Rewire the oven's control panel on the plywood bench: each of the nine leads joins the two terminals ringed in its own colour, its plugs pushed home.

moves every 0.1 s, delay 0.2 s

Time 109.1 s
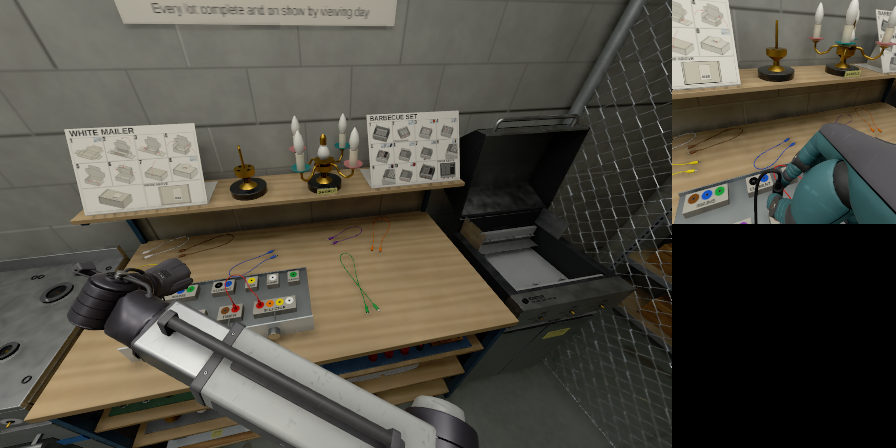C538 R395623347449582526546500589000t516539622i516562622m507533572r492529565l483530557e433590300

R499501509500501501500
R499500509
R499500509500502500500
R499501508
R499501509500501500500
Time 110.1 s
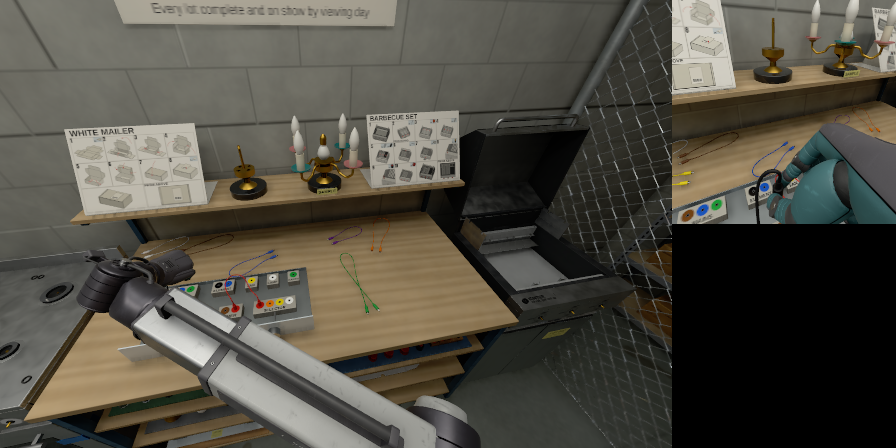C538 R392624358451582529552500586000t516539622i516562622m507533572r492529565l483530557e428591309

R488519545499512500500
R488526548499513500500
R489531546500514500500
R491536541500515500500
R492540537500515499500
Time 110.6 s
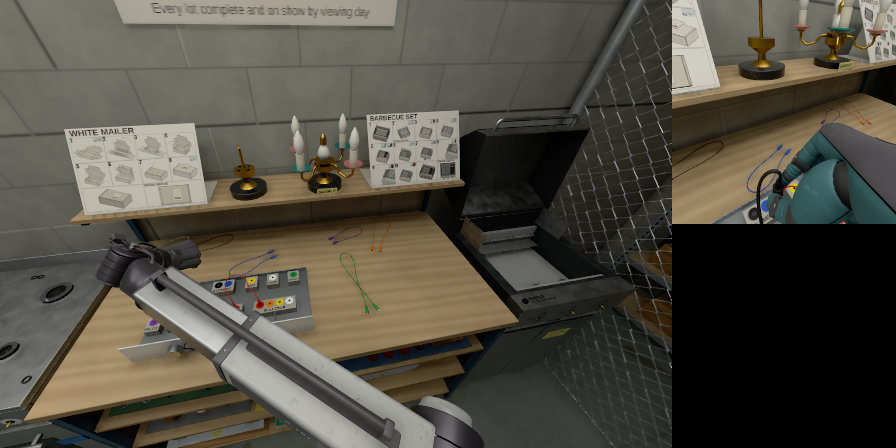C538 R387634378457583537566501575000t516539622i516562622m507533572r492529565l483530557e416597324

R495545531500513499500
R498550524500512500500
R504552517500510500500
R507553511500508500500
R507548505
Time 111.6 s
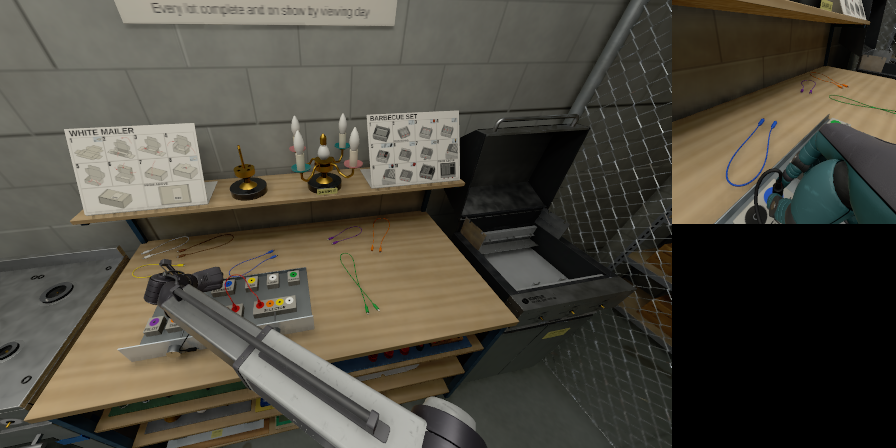C538 R387682397471583548586500551000t516539622i516562622m507533572r492529565l483530557e401639343

R501500500
hold
hold
hold
hold
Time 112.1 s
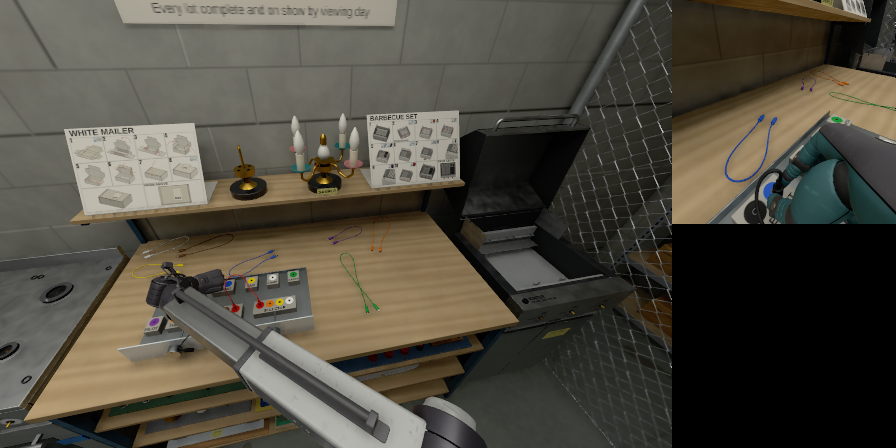C538 R387683396471583548586500551000t516539622i516562622m507533572r492529565l483530557e401640343

R497504507500500498500
R493509513501500497500t501514494i502487496m500500502r499500501l501501503
R491512516501500497500t503525488i504476492
R492511515501500497500t504531483i506469487m500501500r499500499l501500501
R495511509i505469487m500500498r500500497
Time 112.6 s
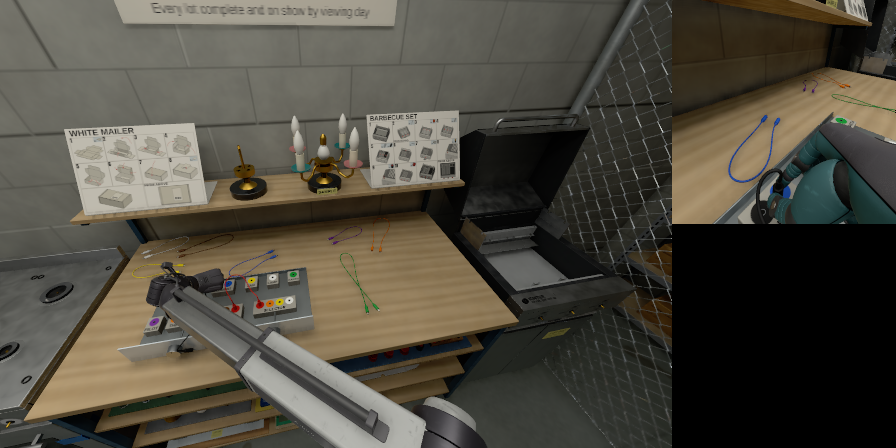C538 R385686401474584548586497551000t516540621i517561622m507533574r492529567l483531559e397643347

R499510503t505528485i503470487m500500497l500500499
R501507501t505520491i503479492m500499497r500500496l500500498
R501505501t505514495i502485496
Rt505515494
hold
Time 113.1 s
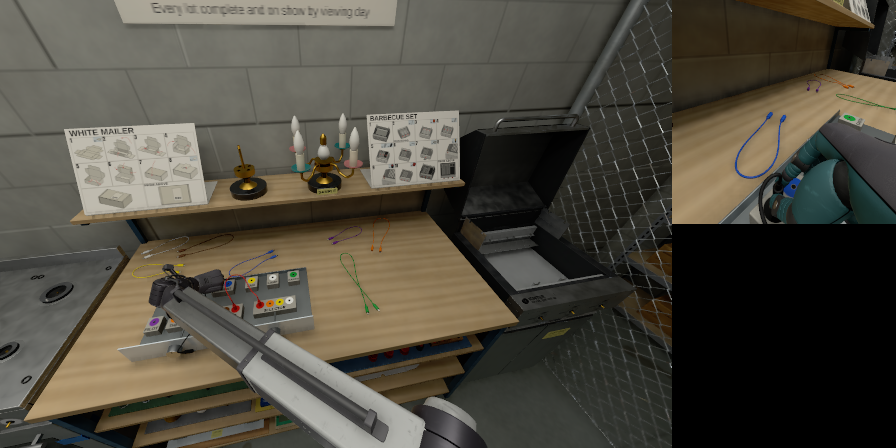C538 R383691403475584549586495551000t514540622i518561622m507532571r492529564l483531556e395648349

Ri501486496l501500501
hold
hold
R502499500497500505500t504518492i502486496
R502499500494500509500
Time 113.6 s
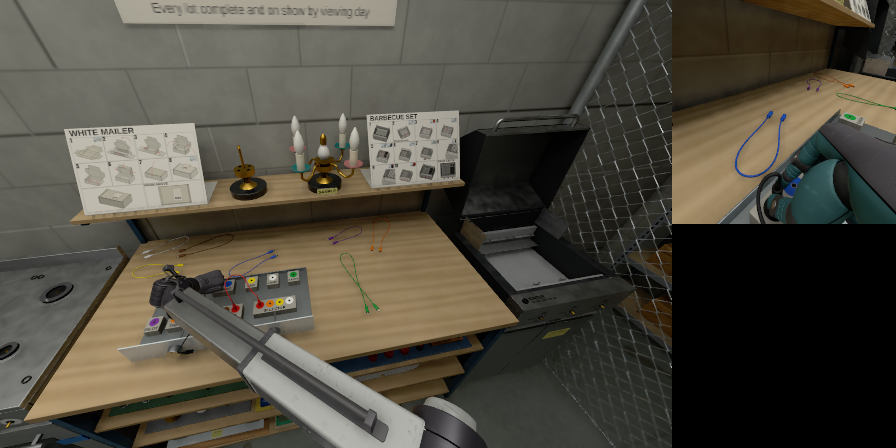C538 R383691403475584549586495551000t515539622i516560622m507532570r492529563l483531556e395648349

R502500501495500507500
R501502501t502519492i503483495
R501504500
R501504500
R501504501
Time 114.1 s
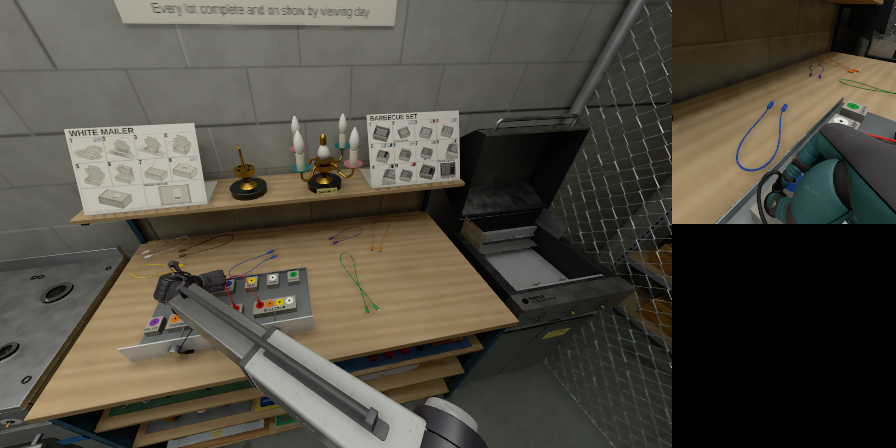C538 R383692402468584544586506551000t515540622i516561622m507532570r492529563l483531556e398646350

R501505501t502521491i503481494
R500506501t502524489i503477492
R500507501t503528486i504473490
R500508502t503530484i502470487
R501509502t505534481i502467485
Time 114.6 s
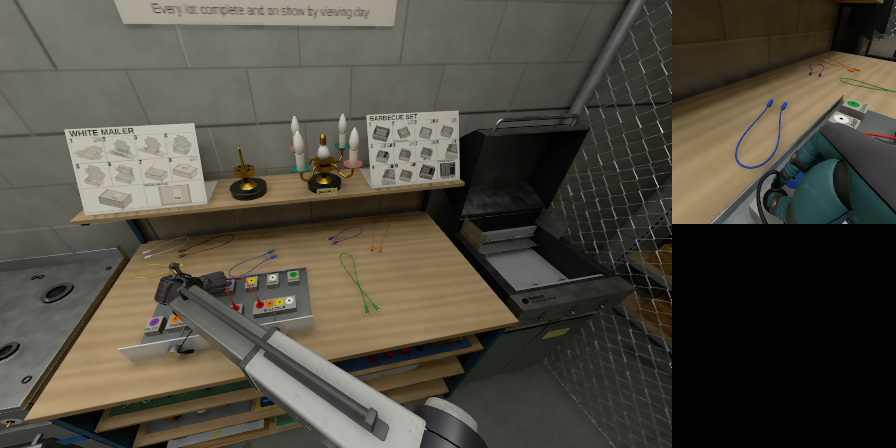C538 R383693402468584544586506551000t515540622i521560622m507532570r492529563l483531556e398648350

Rt506537478i506464482
hold
hold
R499508503
R498509503
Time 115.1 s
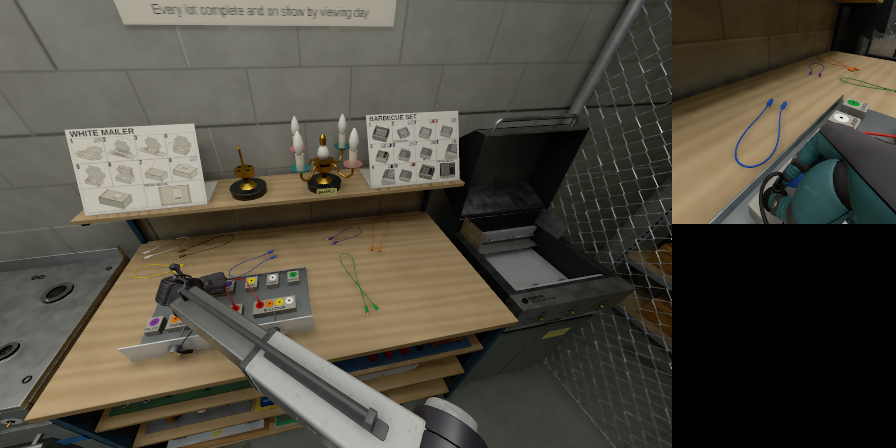C538 R383693401468583545586505551000t515540622i517560622m507532570r492529563l483531556e397647349

R499511502
R499512502
R500509502
hold
hold
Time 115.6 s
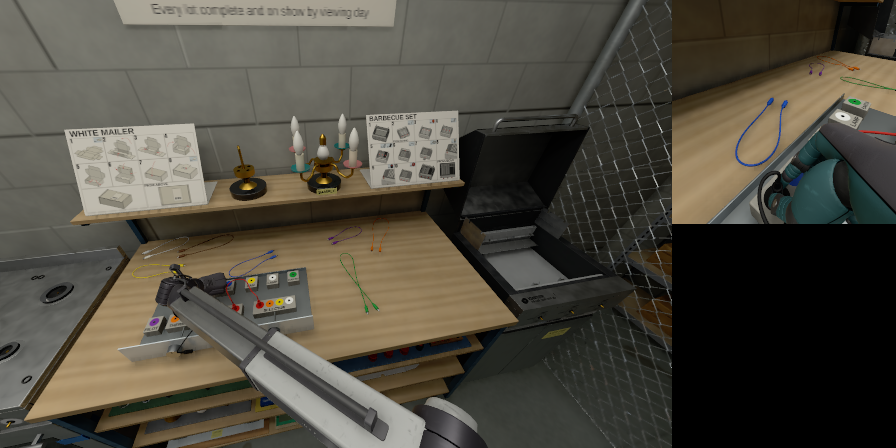C538 R383694401468583545586505551000t515541622i517560622m507532570r492529563l483531556e397648349

R499506502t506536478l500500501
R499504502t504527486i504473489m500500503r500500503l500500502
R499503501t502506496i501490498m500502507r500499506l500501509
R499501501t501491500i499503501m500502512r499501508l500501512
Rt500489500i498505501m500503513r499501506l500501508
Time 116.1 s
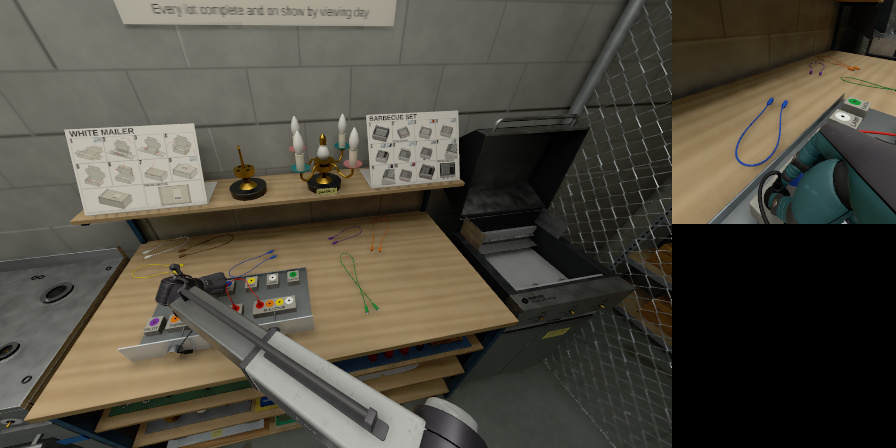C538 R383694401468584544586505551000t515540622i517561622m507533573r492529566l482531559e397648349

Rt500489500m499503510r499501504
Rt500494500i499504500r500501503l500501502
Rt500498500i500501500r500501503l500501502
Rt500501500r500501503l500501502
Ri500499500r500501503l500501502
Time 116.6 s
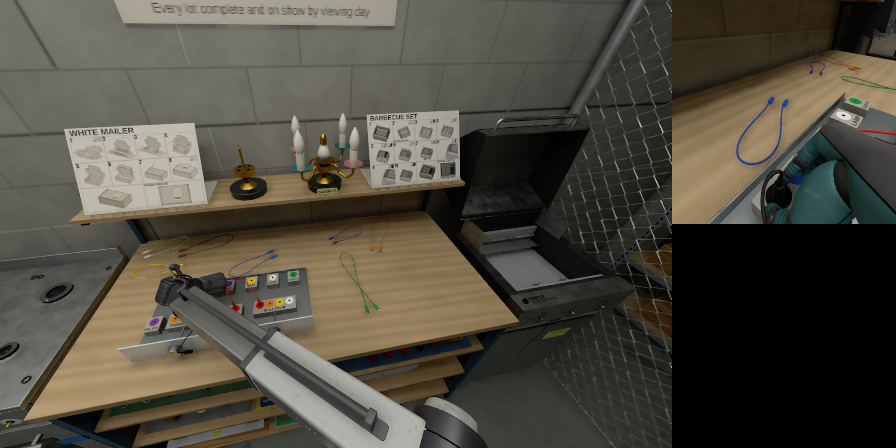C538 R381694403468584544586506551007t515529621i515566623m506536586r492531575l482532567e396648351

Ri500499500
R501500501l501500503
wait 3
R501500500
hold
hold
R501500501
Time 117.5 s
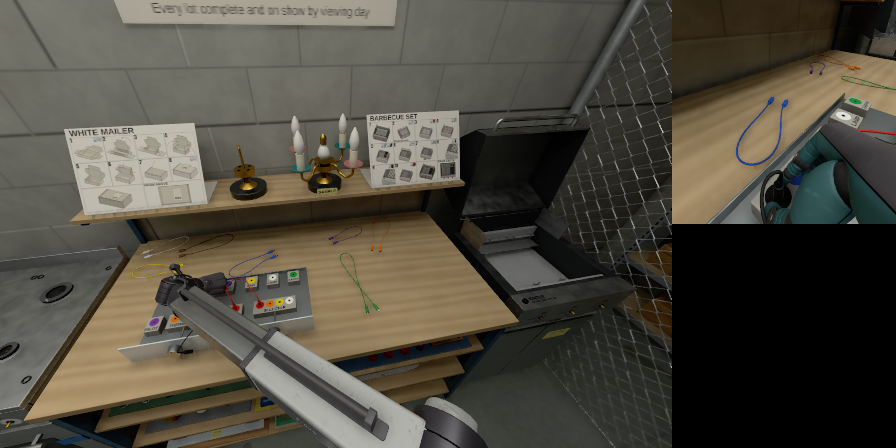C538 R383695402468584544586506551005t515530622i515565623m506536586r492532578l482532571e398649351

hold
R504493497t500499500i500501500
R508480491
R511462485
R512446483499501501500
R514444474498501502500
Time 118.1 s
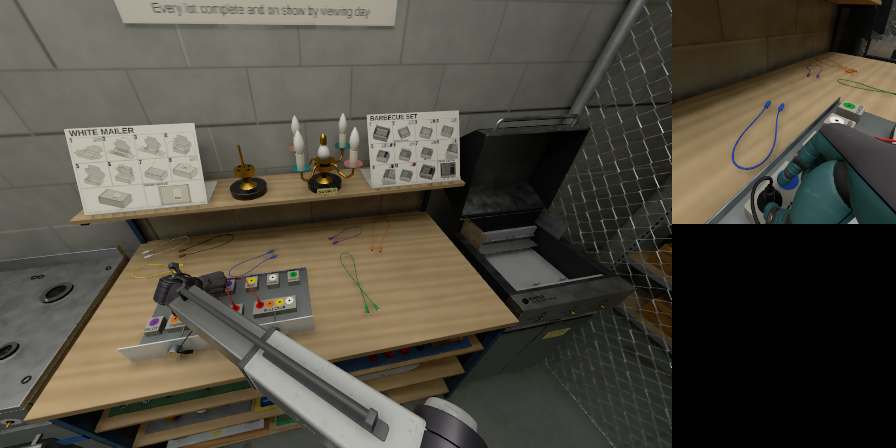C538 R386686399468584544586506551006t515530622i515566623m506536586r492532578l482532571e401641347

R517455460496500503500
R519468447495500503500
R519479439493500503500
R517491437491500502500
R513500435489499501500
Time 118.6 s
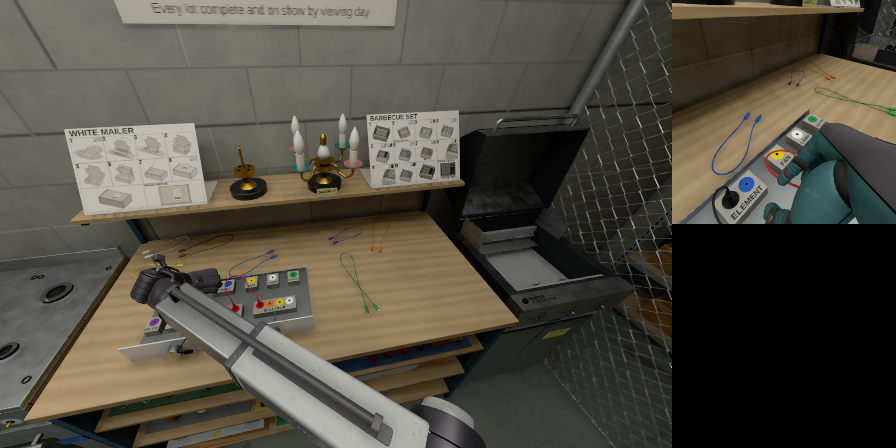C538 R394665375464585538585514550007t515529622i515566623m506536586r492532578l482532571e412620328

R507509435487499498500
R500518437485499496500
R493527440485498494500
R488533444485498491500
R484537452486498490500
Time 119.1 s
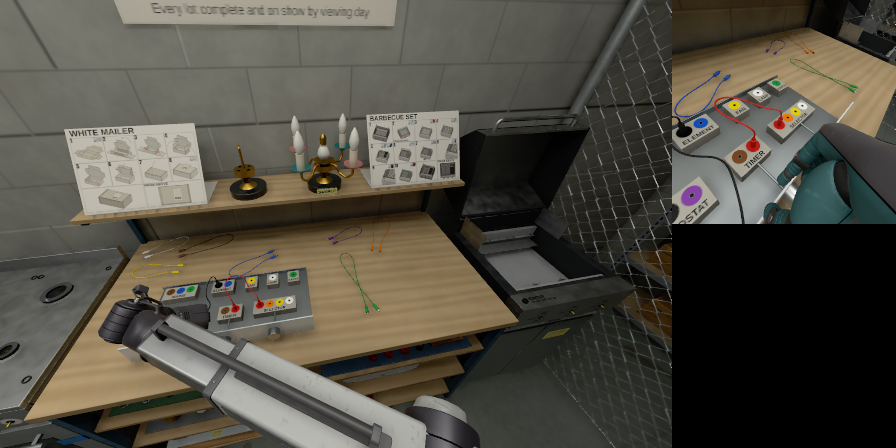C538 R396671340467593517585521548007t515529622i515566623m506536586r492532578l482532571e414620307

R482539463488499491500
R486537476492499493500
R493530489
R498520497498500499500
hold
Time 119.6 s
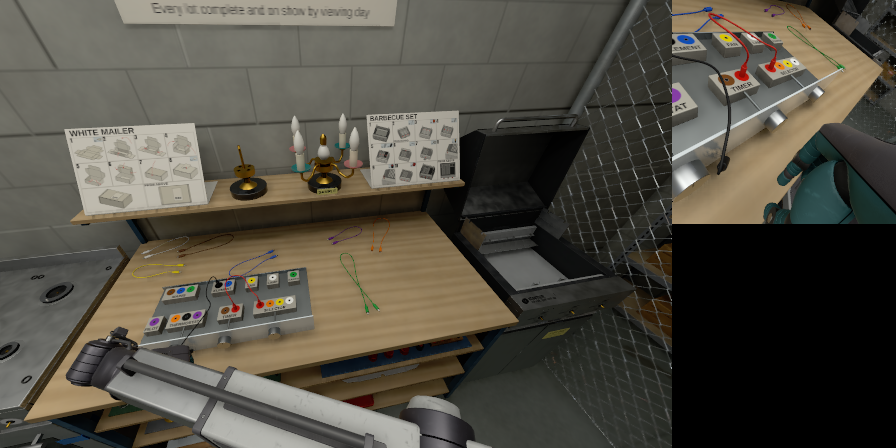C538 R390690322480598502587517547007t515529622i515566623m506536586r492532578l482532571e402634299

hold
R501500502
hold
hold
R504490494
R507481487
